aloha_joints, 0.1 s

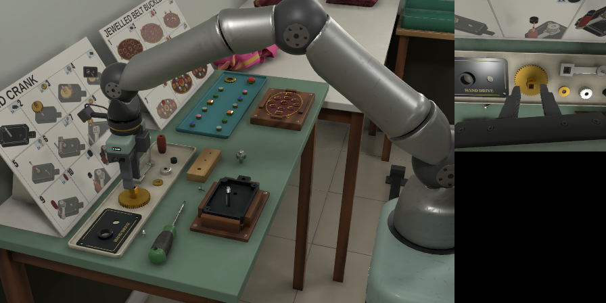R joints -12 43 -5 75 4 62 -1, 655 101 62, 0 0 -100, 14 -99 0, 32. Torso joints 463. Camera 129 976 729, 28 -81 -52, -95 -32 -1
[-0.217, 0.747, -0.088, 1.305, 0.064, 1.090, -0.014, 0.29, 0.463]

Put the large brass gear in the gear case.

[-0.220, 0.757, -0.100, 1.309, 0.084, 1.078, 0.045, 0.29, 0.463]
